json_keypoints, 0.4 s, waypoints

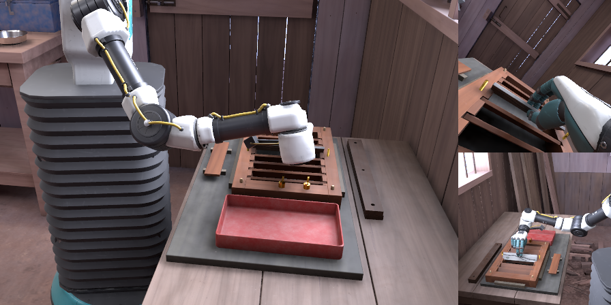R 503 -290 78, 13 58 -81, 17 79 59, 3, tips 15 37 124, 24 55 125, 7 55 126, -10 43 56, -22 41 51. Base. Camera 247 -1334 603, 9 88 -46, 100 -9 1
{"arm": {"points": [487.4, -359.4, 174.9, 501.2, -299.2, 71.3, 505.2, -281.1, 84.9], "thumb": [15.3, 37.3, 123.7], "index": [23.9, 55.4, 125.5], "middle": [6.9, 55.3, 125.7], "ring": [-10.2, 42.6, 55.6], "little": [-21.8, 41.4, 50.8]}, "base": [0.0, 0.0, 0.000]}

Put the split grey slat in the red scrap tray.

{"arm": {"points": [489.3, -353.1, 214.1, 499.8, -307.1, 103.3, 503.7, -289.9, 112.6], "thumb": [16.1, 47.4, 120.4], "index": [22.8, 50.2, 123.6], "middle": [6.1, 48.5, 122.5], "ring": [-10.2, 43.6, 55.3], "little": [-21.4, 41.4, 50.7]}, "base": [0.0, 0.1, 0.000]}
